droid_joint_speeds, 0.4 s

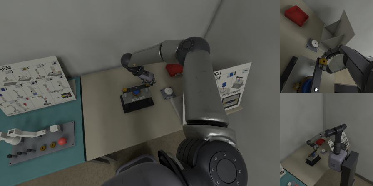R joints 106 31 43 82 99 90 -18, 492 -245 172, 0 0 -100, -48 -88 0, 17, tips 12 24 104, 21 53 105, 5 54 104, -8 35 47. Torso joints 844. Base. Head -24 57. Camera 115 -29 743, 49 -22 -84, -41 -91 0

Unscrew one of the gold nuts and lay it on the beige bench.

[0.42, 0.38, -0.40, 0.91, -1.23, -0.78, -1.02, 0.96, 0.000, 0.000, 0.000, 0.000, 0.000, 0.000, 0.000, 0.000, 0.000, 0.000, 0.004, -0.004, 0.000, 0.000, 0.000, 0.000, 0.00, 0.00]
